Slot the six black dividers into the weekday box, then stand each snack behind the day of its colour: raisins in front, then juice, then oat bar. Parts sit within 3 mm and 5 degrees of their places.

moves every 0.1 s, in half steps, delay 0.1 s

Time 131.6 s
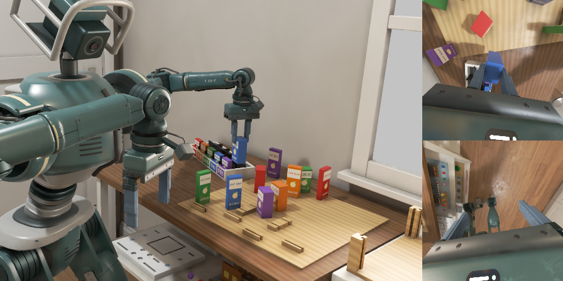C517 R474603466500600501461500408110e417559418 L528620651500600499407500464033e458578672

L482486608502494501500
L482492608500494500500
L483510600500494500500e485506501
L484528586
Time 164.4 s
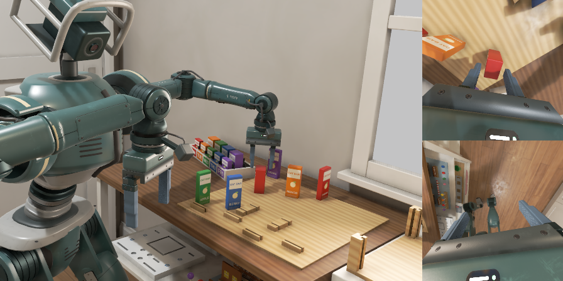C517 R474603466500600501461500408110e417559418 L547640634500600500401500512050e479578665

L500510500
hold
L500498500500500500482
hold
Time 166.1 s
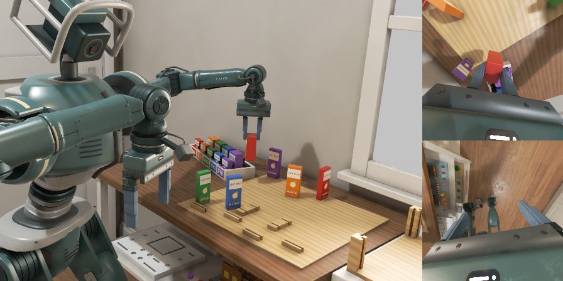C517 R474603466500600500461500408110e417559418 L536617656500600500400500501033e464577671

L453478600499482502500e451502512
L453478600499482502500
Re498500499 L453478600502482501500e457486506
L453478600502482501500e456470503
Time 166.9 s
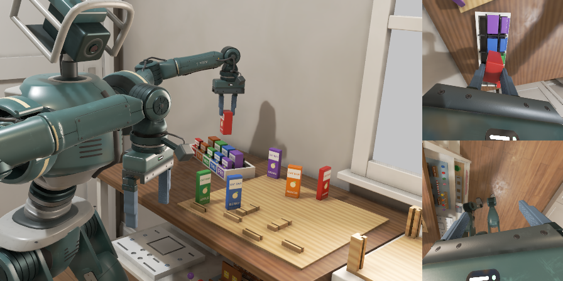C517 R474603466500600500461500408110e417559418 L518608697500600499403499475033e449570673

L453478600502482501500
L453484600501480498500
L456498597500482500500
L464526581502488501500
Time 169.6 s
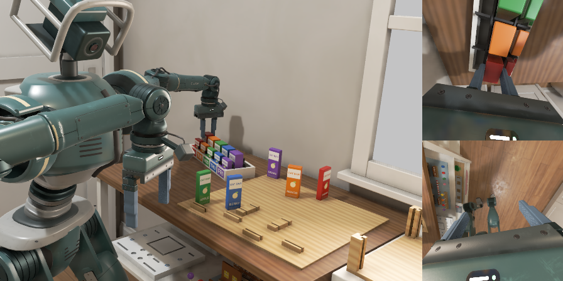C517 R474603466500600500461500408110e417559418 L503641730500600500409500458033e455578673

hold
hold
hold
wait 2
L500474500
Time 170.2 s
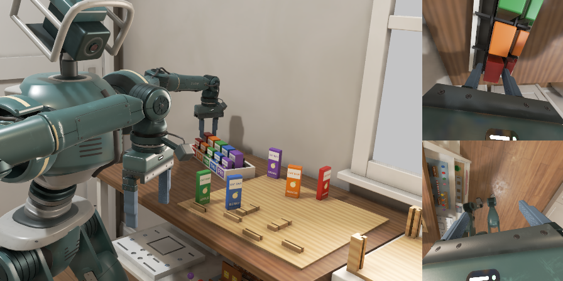C517 R474603466500600500461500408110e417559418 L503641730500600500409500458044e455578673

L502450494500500500491
L505444468500496500500
L509454439500490500500
L511470417500480500500
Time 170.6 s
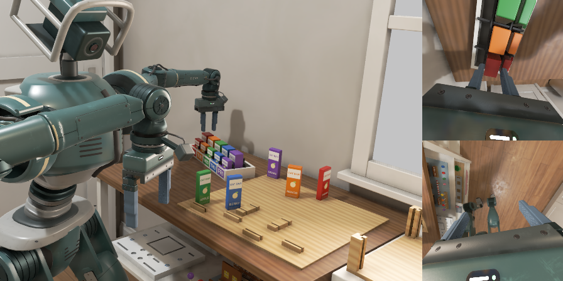C517 R474603466500600500461500408110e417559418 L504632725500600500410500456035e448573673

L516486404500468500500e443490499
L518496398500462500500e456498499
L516498397498462499500
L516496397498462499500
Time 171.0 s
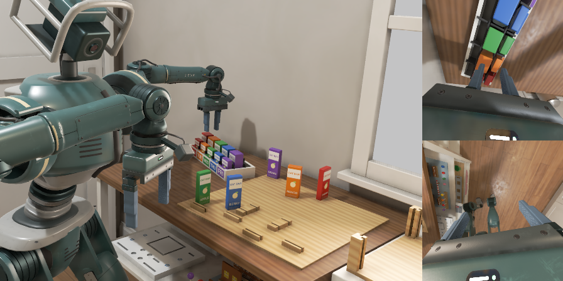C517 R474603466500600500461500408110e417559418 L506629708500600501420500440035e440572673

L516496397498462499500
L518498398498462499500
L515498399498462499500e498498499
L516496397498462499500e508506501
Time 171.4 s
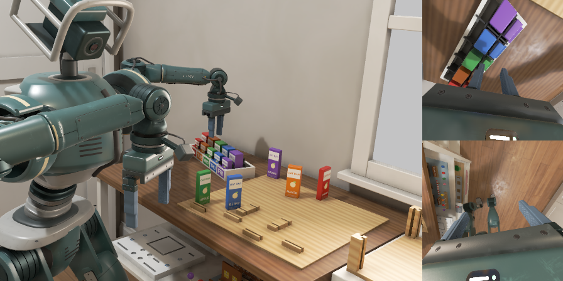C517 R474603466500600500461500408110e417559418 L509628686500600501440501420035e436569673

L516496397498462499500
L515496399498464499500
L515496399497464501500
L518496398499462502500
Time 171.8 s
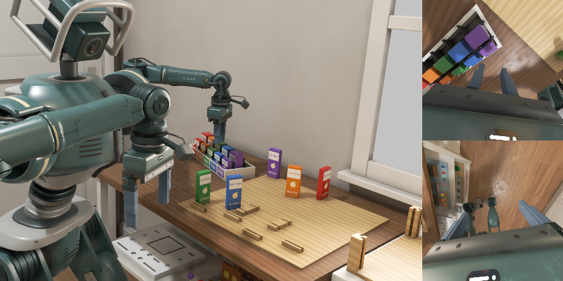C517 R474603466500600500461500408110e417559418 L513627662500600500467500406035e440569673

L518496398500462500500e546508502
L515496399498462499500e549512501
L515494399498462499500e558510498
L515496399498462499500e569510493
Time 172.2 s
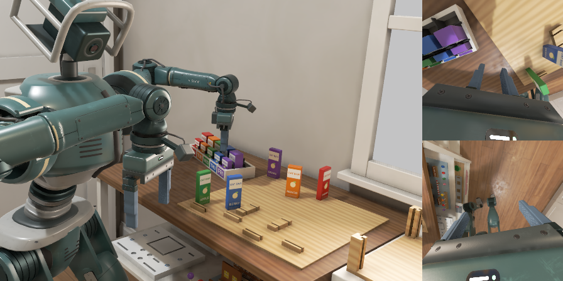C517 R474603466500600500461500408110e417559418 L516626640500600500494500400035e451571673

L515496399500462500500
L515496399500462500500
L516496397498462499500
L517496400497462501500
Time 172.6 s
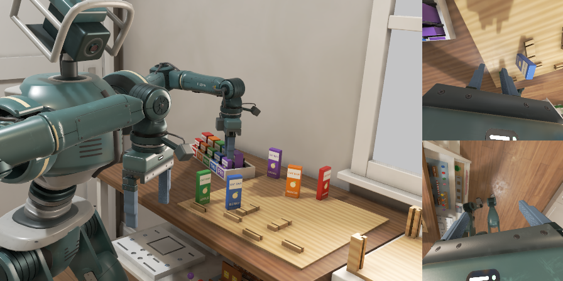C517 R474603466500600500461500408110e417559418 L519625618500600501521501402035e469574670

L516496404497464501500
L511496421500478500500
L507498445500492500500
L504498472
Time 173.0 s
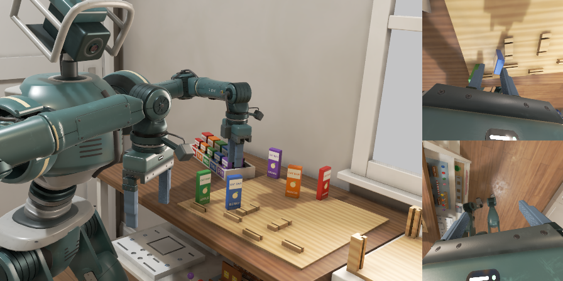C517 R474603466500600500461500408110e417559418 L522624601500600500540500408035e482577664

hold
L500500500
hold
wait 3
L501524503
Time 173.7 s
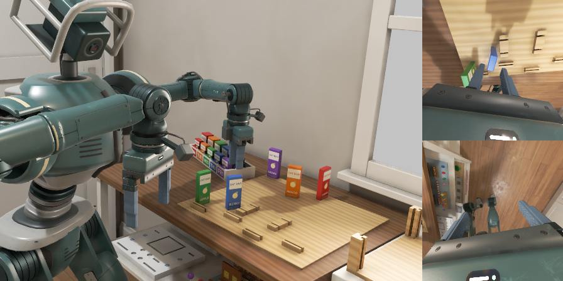C517 R474603466500600500461500408110e417559418 L523624597500600500540500409035e485578662

L501548504
L501556503
L500548500
L500528500
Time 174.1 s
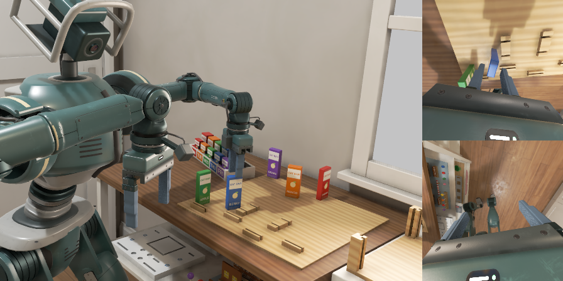C517 R474603466500600500461500408110e417559418 L523633598499600500540500409035e485579662

L500510500
hold
L500500500500500500482
hold
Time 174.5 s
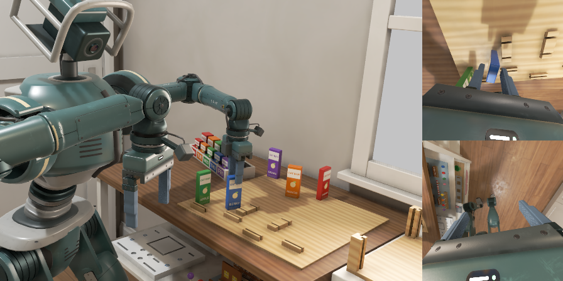C517 R474603466500600500461500408110e417559418 L523636598500600500540500409035e485580662

hold
hold
hold
hold
L501472504
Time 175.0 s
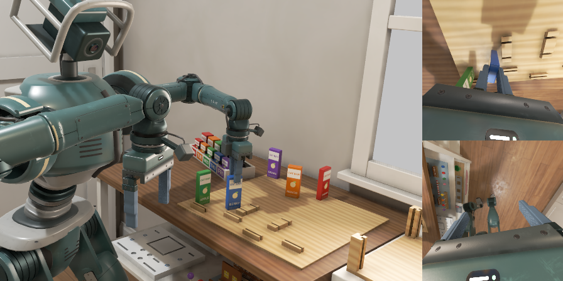C517 R474603466500600500461500408110e417559418 L523636598500600500540500409018e485580662

L500446513
L497434531500502500500
L495436549500506500500
L495448562500518500500
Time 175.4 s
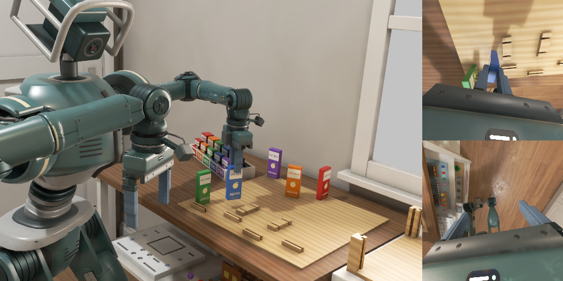C517 R474603466500600501461500408110e417559418 L523625602500600500539500408018e480577665

L495466568500530500500
L496480577500536500500
L495486585500538500500e437492522
L494490587502540501500
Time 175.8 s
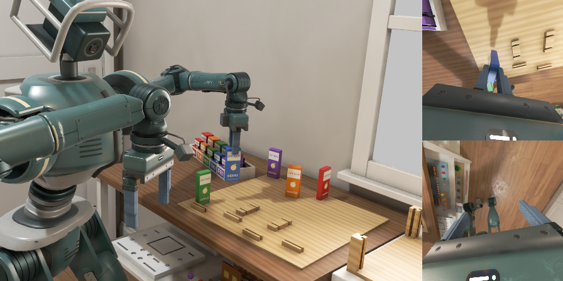C517 R474603466500600501461500408110e417559418 L522618616500600500522500402018e470574669

L494490587502540501500
L494488587502538501500
L494488587500538500500
L494488587500538500500
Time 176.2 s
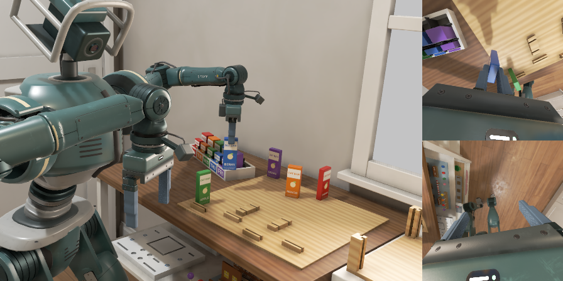C517 R474603466500600501461500408110e417559418 L520616637500600500490500400018e454572673

L494490587500538500500e460502505
L494490587500540500500e467504503
L494490587502540501500e476504502
L494488587503540499500e478500501
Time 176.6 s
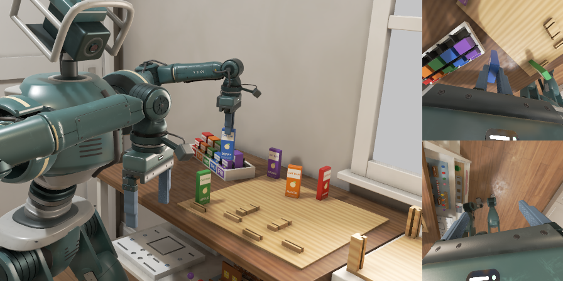C517 R474603466500600501461500408110e417559418 L519614655499600499462499407018e447572673

L494488587501538498500
L495488585500538500500e485486499
L495488585500538500500e496480499
L495488585502540501500
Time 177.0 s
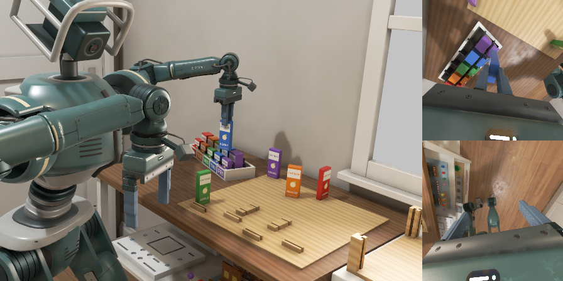C517 R474603466500600501461500408110e416559418 L518611674500600499438499422018e444570673

L494490587502540501500
L495490585500540500500
L496492582501538498500
L496494577501534498500
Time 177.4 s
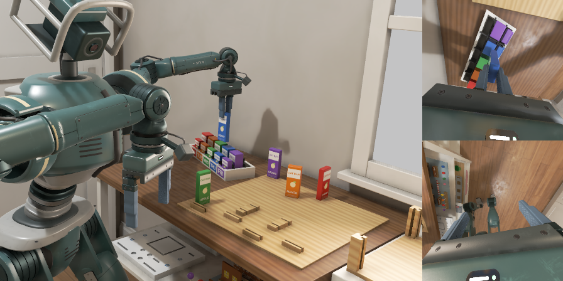C517 R474603466500600501461500408110e416559418 L517609693500600499418499442018e447569673

L496498571502530501500
L495508560502520501500
L496516545
L499512525
